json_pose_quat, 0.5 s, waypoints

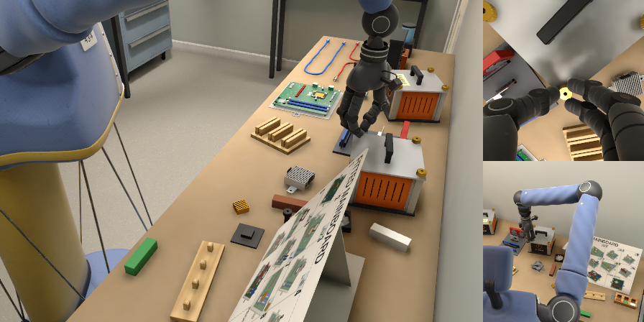R 800 -85 138, 1 0 -100, -89 -45 -1, 7, tips 0 -16 175, 15 14 177, -15 13 177. Base. Camera 463 -979 662, 4 82 -57, 100 -4 1
{"arm": {"position": [0.800, -0.085, 0.138], "rotation": [0.003, -0.852, 0.523, -0.003], "gripper": 0.007, "thumb": [0.000, -0.016, 0.175], "index": [0.015, 0.014, 0.177], "middle": [-0.015, 0.013, 0.177]}, "base": [0.000, 0.000, 0.000]}

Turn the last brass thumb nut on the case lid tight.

{"arm": {"position": [0.800, -0.087, 0.138], "rotation": [0.003, -0.498, 0.867, -0.001], "gripper": 0.000, "thumb": [0.000, -0.008, 0.172], "index": [0.015, 0.008, 0.175], "middle": [-0.015, 0.008, 0.175]}}
